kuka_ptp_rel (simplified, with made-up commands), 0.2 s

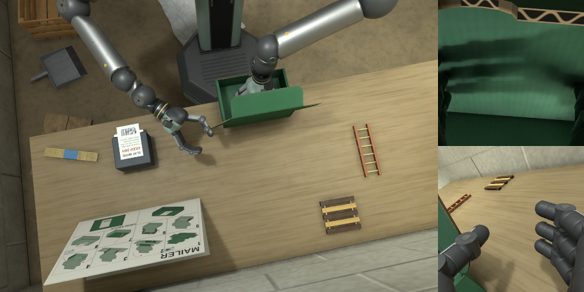R joints 12 57 -30 106 -13 8 161, 621 -198 991, 71 68 -18, 61 -72 -33, 48, tips 0 -32 145, 23 33 147, 0 33 146, -23 33 147. L joints 95 13 -116 105 -63 -13 89, 487 20 879, 20 -4 -98, 3 100 -3, 126, tips 0 78 144, 23 -77 146, 0 -74 147, -23 -74 147. Torso joints 771. Base. Camera 846 -193 2009, -19 4 -98, 19 98 0

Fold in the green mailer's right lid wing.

R: PTP_REL {A1 -2.75, A2 2.29, A3 1.28, A4 4.02, A5 0.78, A6 -0.84, A7 1.37}
R: GRIP(50.9)
L: PTP_REL {A1 0.00, A2 0.12, A3 -0.02, A4 0.02, A5 0.07, A6 0.01, A7 -0.10}
L: GRIP(119.2)
L: SET_thumb({thumb_x 0.0, thumb_y -1.0, thumb_z 0.1})
L: SET_index({index_x 0.0, index_y 1.0, index_z 0.0})
